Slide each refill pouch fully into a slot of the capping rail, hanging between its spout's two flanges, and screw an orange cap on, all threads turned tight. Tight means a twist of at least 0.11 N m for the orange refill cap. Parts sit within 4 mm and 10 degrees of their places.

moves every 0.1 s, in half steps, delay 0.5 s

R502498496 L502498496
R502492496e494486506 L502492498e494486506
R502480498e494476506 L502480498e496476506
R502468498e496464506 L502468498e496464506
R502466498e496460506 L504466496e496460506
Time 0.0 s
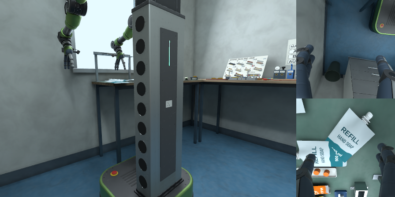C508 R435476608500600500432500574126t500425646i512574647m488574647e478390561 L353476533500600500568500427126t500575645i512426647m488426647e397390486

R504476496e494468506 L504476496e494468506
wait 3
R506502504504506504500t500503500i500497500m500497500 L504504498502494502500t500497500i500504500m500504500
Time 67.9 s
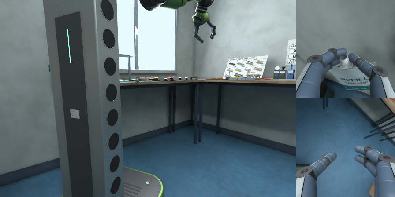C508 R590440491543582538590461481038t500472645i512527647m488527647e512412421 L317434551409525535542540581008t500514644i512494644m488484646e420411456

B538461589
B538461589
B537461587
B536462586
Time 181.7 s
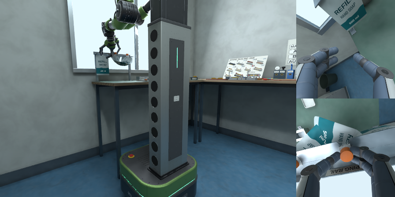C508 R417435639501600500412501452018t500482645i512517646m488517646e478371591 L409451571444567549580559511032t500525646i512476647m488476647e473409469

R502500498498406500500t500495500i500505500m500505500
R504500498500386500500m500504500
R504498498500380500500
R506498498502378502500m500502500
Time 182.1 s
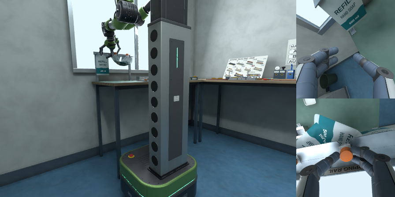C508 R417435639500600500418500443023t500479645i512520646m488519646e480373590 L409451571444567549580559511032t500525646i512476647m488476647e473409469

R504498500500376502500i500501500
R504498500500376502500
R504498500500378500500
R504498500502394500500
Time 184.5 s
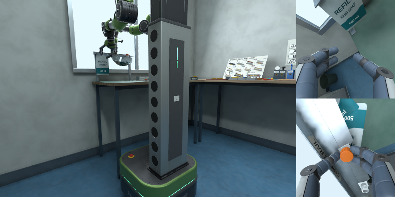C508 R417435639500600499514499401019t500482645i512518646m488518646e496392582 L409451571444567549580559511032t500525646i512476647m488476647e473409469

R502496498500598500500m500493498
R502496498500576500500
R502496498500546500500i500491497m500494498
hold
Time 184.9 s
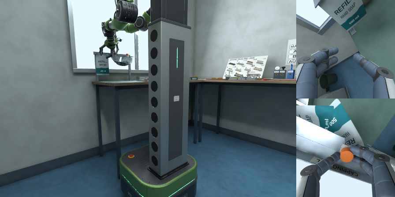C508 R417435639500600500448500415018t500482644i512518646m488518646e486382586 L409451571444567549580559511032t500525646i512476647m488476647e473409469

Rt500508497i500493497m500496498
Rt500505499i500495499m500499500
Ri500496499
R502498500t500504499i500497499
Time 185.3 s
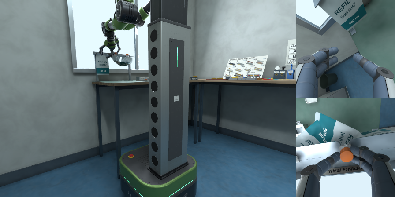C508 R417435639500600501414501450018t500482645i512517646m488517646e479372590 L409451571444567549580559511032t500525646i512476647m488476647e473409469

R502498500500496500500t500502499i500499499m500499499
R502498500500490500500t500500499i500501500m500500499
R502498498500478500500t500498500i500502500m500502500
R502498498500464502500t500497500i500503500m500503500
R502498498498436502500t500496500i500504500m500505500
R504500498500406502500t500495500i500505500m500505500
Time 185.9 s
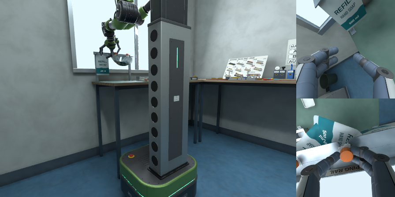C508 R417435639500600500412500452019t500481645i512518646m488518646e478371591 L409451571444567549580559511032t500525646i512476647m488476647e473409469

R504500498500386500500
R506500496502378500500m500503501
R504498498502378500500
R504498498500376500500i500501500
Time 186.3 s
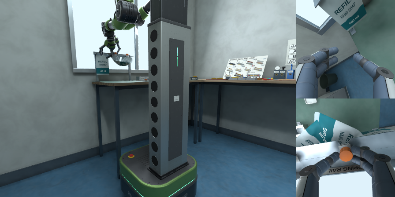C508 R417435639500600500420500439024t500479645i512520646m488520646e481375589 L409451571444567549580559511032t500525646i512476647m488476647e473409469

R504498500500376500500
R504500500500380500500
R504500500502394502500
R502498500502414502500
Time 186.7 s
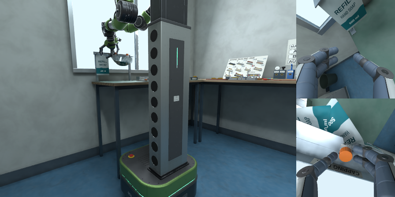C508 R417435639500600499474499403033t500474645i512524646m488524646e491388583 L409451571444567549580559511032t500525646i512476647m488476647e473409469

R502498500500444502500
hold
hold
hold
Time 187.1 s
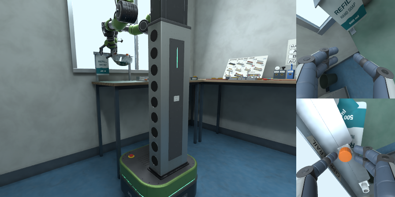C508 R417435639501600499545499410034t500474645i512525646m488525647e500394582 L409451571444567549580559511032t500525646i512476647m488476647e473409469

R504498498
hold
hold
hold
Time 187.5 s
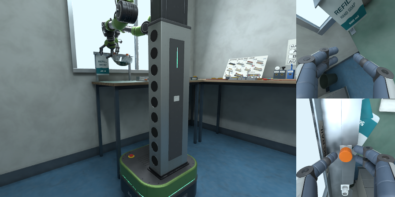C508 R417435639500600500571500429034t500474645i512525646m488525647e502396583 L409451571444567549580559511032t500525646i512476647m488476647e473409469

hold
R502498500500504500500t500504500i500495500m500495500
R502498500500508500500
R502498500500510500500m500495500
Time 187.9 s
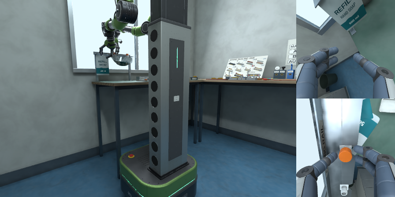C508 R417435639500600500570500429034t500474645i512525646m488525647e503396583 L409451571444567549580559511032t500525646i512476647m488476647e473409469

R502498498500512500500t500504500i500495500m500496500
R502498498500532500500t500501500i500499500m500499500
R502500498502556500500t500506498i500495498m500495498
R502500498502584500500t500512496i500492497m500491497
R502500498500602500500t500516494i500489496m500488496
R502498500500612500500
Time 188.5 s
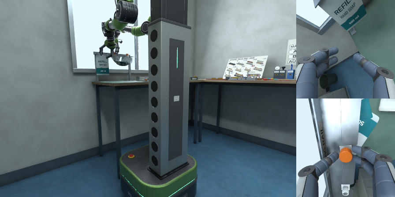C508 R417435639500600500567500426025t500478645i512520646m488520647e502395583 L409451571444567549580559511032t500525646i512476647m488476647e473409469

R500498500500616500500i500489497m500488496
R500498500502616498500t500512496
R500496500502616498500
R502496498500616498500t500511496i500490496m500489496
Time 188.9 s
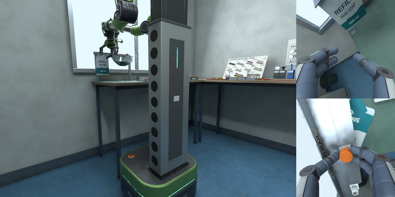C508 R417435639500600500538500408018t500482644i512517645m488517646e498393582 L409451571444567549580559511032t500525646i512476647m488476647e473409469

R502498500500614500500t500511496i500491497m500490497
R502498500500598500500t500510496i500492497m500491497
R502498500500576500500t500510497i500493498
R502496500500546500500t500509497m500492497
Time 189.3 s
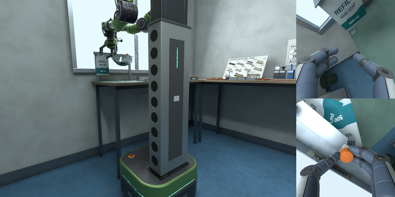C508 R417435639500600500471500404017t500482644i512517646m488517646e488385585 L409451571444567549580559511032t500525646i512476647m488476647e473409469

hold
hold
Rt500509497m500492498
hold
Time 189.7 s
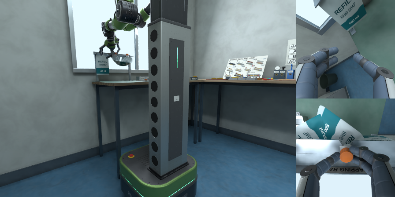C508 R417435639500600500420500440018t500482644i512516646m488517646e480373590 L409451571444567549580559511032t500525646i512476647m488476647e473409469

Ri500494498
Rt500508497m500493497
R502498500500496500500t500504499i500497499m500497499
R502498500500492500500t500499500i500501500m500501500
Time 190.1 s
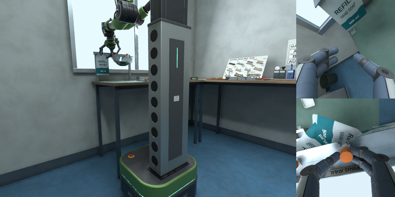C508 R417435639500600500412500452018t500482644i512516646m488517646e478371591 L409451571444567549580559511032t500525646i512476647m488476647e473409469

R502498498500484500500t500498500i500502500m500502500
R502498498500472502500t500497500i500503500m500503500
R502498498500448502500t500497500i500504500m500504500
R502500498498416500500t500495500i500505500m500506500
R502500498500392500500i500505500
R504498498500380500500
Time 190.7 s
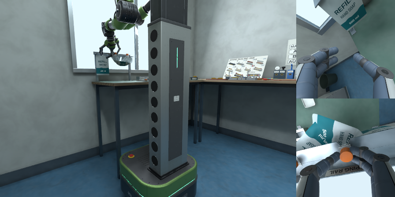C508 R417435639501600500413501450020t500480645i512518646m488518646e479371591 L409451571444567549580559511032t500525646i512476647m488476647e473409469

R504498498500378500500
R504498498500376500500t500500501i500501501
R504500498500376502500
R504500498502376502500
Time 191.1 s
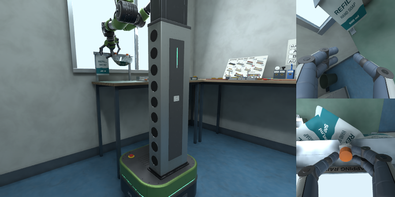C508 R417435639500600499436500423029t500476645i512522646m488522646e485380587 L409451571444567549580559511032t500525646i512476647m488476647e473409469

R504498500502388502500
R504498500502404502500
R504498500500432502500
hold
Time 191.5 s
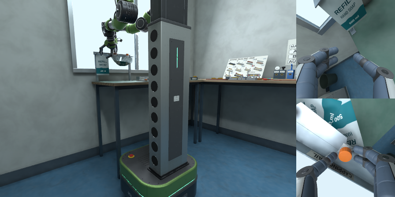C508 R417435639501600499503499400034t500474645i512525646m488525646e495391583 L409451571444567549580559511032t500525646i512476647m488476647e473409469

R502500500500486500500
R502498500
hold
hold
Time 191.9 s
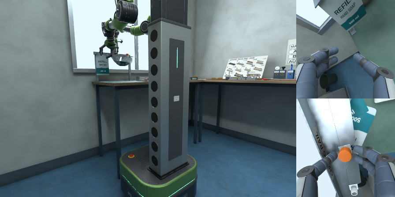C508 R417435639500600500562500422034t500474646i512525647m488525646e502395582 L409451571444567549580559511032t500525646i512476647m488476647e473409469

hold
R502498498500504500500t500505500i500494500m500495500
R502498498500508500500
R502498498500510500500t500506500i500494500
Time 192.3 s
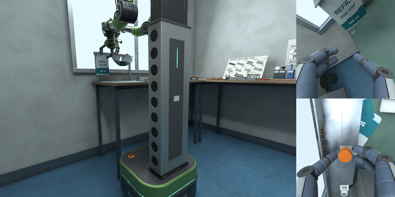C508 R417435639500600500570500429034t500474646i512525647m488525646e503396583 L409451571444567549580559511032t500525646i512476647m488476647e473409469

R502500500500512500500t500501500i500499500m500499500
R502500500500532500500t500505498i500496498m500497499
R502500498500556500500t500510496i500493497m500494498
R502498498500584500500t500513495i500490497m500490497
R502498498500602500500
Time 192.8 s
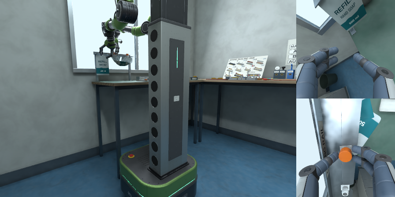C508 R417435639500600500568500427025t500478646i512520647m488520646e502396583 L409451571444567549580559511032t500525646i512476647m488476647e473409469

R502498500502612500500t500512496i500489497m500490497
R502498500502616500500
R500498500502616498500
R500496500500618498500t500511496m500492497
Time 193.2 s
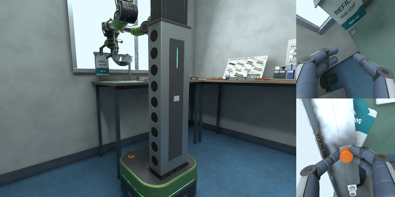C508 R417436639500600499545500411019t500482644i512518646m488518646e500394582 L409451571444567549580559511032t500525646i512476647m488476647e473409469

R500496498500616498500t500510497i500490497
R502498498500614500500t500509497i500491497m500493498
R502496498500596500500
R502496498500576500500i500492497
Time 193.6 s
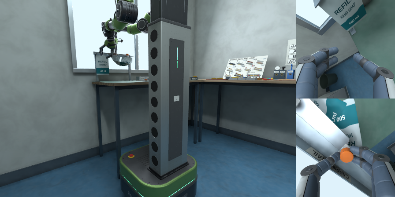C508 R417436639499600500480500402018t500483644i512517646m488518646e491388584 L409451571444567549580559511032t500525646i512476647m488476647e473409469

R502496498500546500500t500509497m500494498
Rt500508497
hold
Rt500508498i500493498
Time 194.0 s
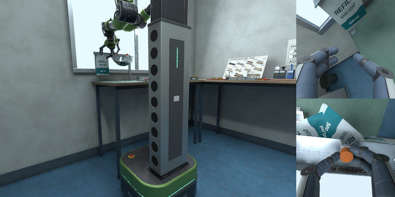C508 R417436639500600500424500435018t500482644i512517646m488517646e481376589 L409451571444567549580559511032t500525646i512476647m488476647e473409469

hold
Rt500506498i500495498m500496499
R502498500500496500500t500502499i500498499m500499499
R502498500500490500500t500499500i500501500m500501500
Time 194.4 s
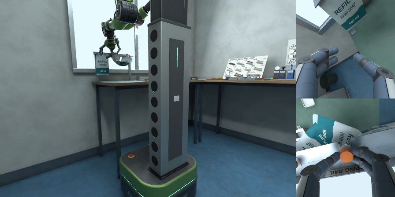C508 R417436639500600501412500452018t500482644i512517646m488517646e479371591 L409451571444567549580559511032t500525646i512476647m488476647e473409469

R502498498500478500500t500498500i500502500m500502500
R502498498500464500500t500497500i500503500m500504500
R502500498500436500500t500496500i500504500m500505500
R504500498500406500500i500504500
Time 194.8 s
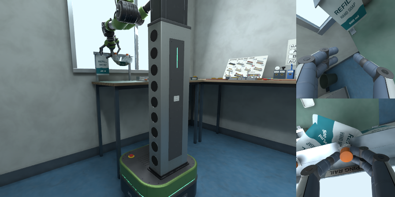C508 R417436639500600500413500452019t500481645i512517646m488518646e479371591 L409451571444567549580559511032t500525646i512476647m488476647e473409469

R504500498500386500500i500504500
R504498498500378500500t500498500i500503500m500502500
R504498498500378500500
R504498498500378500500
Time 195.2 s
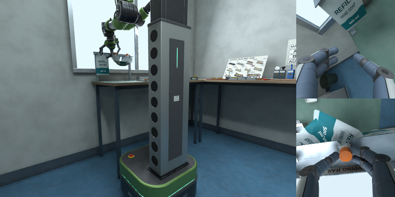C508 R417435639500600500424500435026t500478645i512520646m488521646e481375589 L409451571444567549580559511032t500525646i512476647m488476647e473409469

R504500498500376502500t500499500i500501500m500501500
R504498500500378502500
R504498500500392502500
R504498500502414502500
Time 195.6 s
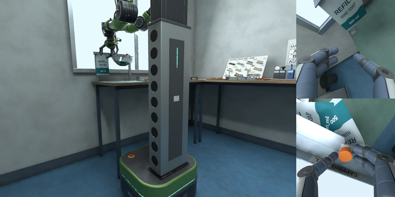C508 R417436639500600499483500401032t500475645i512524646m488524646e491387584 L409451571444567549580559511032t500525646i512476647m488476647e473409469

R504498500502446502500
hold
R502498498500492500500
hold
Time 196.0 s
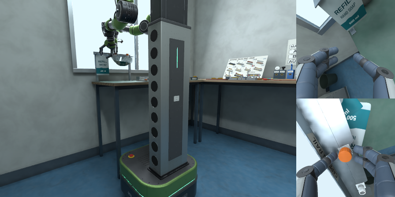C508 R417435639500600499552499414033t500474645i512525646m488525646e500394582 L409451571444567549580559511032t500525646i512476647m488476647e473409469

hold
R502500500500504500500t500503500i500496500m500497500
R502500500500508500500t500504500
R502498500500510500500i500495500
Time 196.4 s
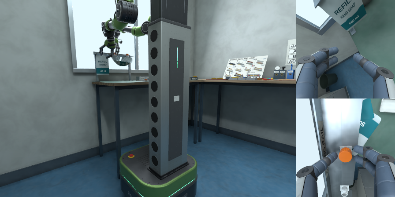C508 R417435639500600500570500429034t500474645i512525646m488525646e503396583 L409451571444567549580559511032t500525646i512476647m488476647e473409469

R502498498500512500500t500504500i500495500m500497500
R502498500500532500500t500504500m500497500
R504500498500556500500m500497500
R504500498500582500500t500500501i500499500m500501501
R502498498500598500500t500506498i500496498m500497499
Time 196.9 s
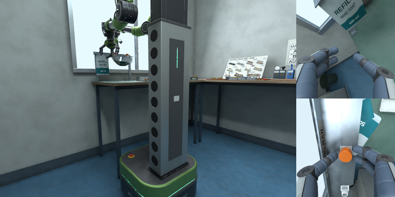C508 R417436639500600500568500427028t500477645i512522646m488522646e502396583 L409451571444567549580559511032t500525646i512476647m488476647e473409469

R500496500502606500500t500511496i500492497m500493498
R500496500502608500500t500511495i500492497
R500496500502608500500i500491497m500493498
R502496500500608500500t500511496i500489497m500492498
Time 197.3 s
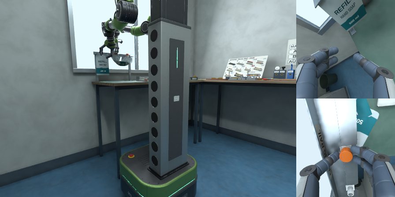C508 R417436639500600500551500414022t500480645i512518646m488519646e500394582 L409451571444567549580559511032t500525646i512476647m488476647e473409469

R502496498500608500500
R502496498500606500500t500511496i500488496m500491497
R500496500500590498500i500489496m500492497
R500496500500570498500
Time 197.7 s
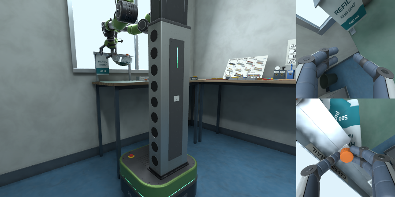C508 R417436639500600500492500400018t500482644i512517646m488518646e492388583 L409451571444567549580559511032t500525646i512476647m488476647e473409469

R502496500500542500500t500510497i500490497m500493498
hold
Ri500491497m500494498
R502496500t500509497
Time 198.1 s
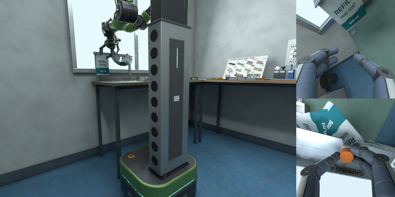C508 R417436639499600500434500425018t500482644i512517646m488518646e483378588 L409451571444567549580559511032t500525646i512476647m488476647e473409469

Rt500508497i500492497m500495498
Rt500506498i500494498m500496499
R502496500500496500500t500502500i500498500m500499500
R502496500500490500500t500499500i500501500m500501500
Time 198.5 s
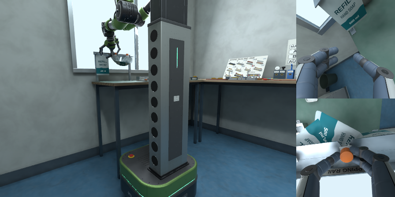C508 R417436639500600501418500443018t500482645i512517646m488517646e480374590 L409451571444567549580559511032t500525646i512476647m488476647e473409469

R502498500500480500500t500498500i500502500m500502500
R502498498500466500500t500497500i500503500m500503500
R502500498500438500500t500496500i500504500m500505500
R504500496500412500500t500496500i500506500
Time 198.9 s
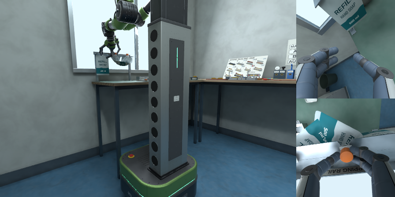C508 R417436639500600500418500443018t500482645i512517646m488518646e480374590 L409451571444567549580559511032t500525646i512476647m488476647e473409469

R504500498500392500500t500496500m500504500
R504498498500386500500
R504498498500384500500m500502501
R504498498500384500500
